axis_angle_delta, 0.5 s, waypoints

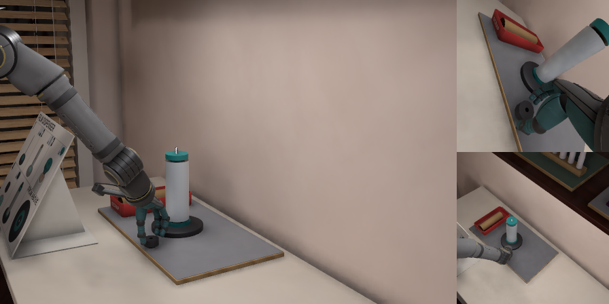R 555 -92 799, -1 0 -100, 86 52 0, 45, tips 13 10 105, 18 68 105, 3 68 106. Base. Camera 148 -1105 1241, 50 84 -22, 86 -51 1

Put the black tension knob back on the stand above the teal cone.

position: 0.0 0.0 -0.9; rotation: -0.28 -0.96 0.04 0.1; gripper: 1.5; thumb: 0.1 1.9 -0.3; index: 0.0 -1.4 -0.1; middle: 0.1 -1.1 -0.1
base: 0.0 0.0 0.0
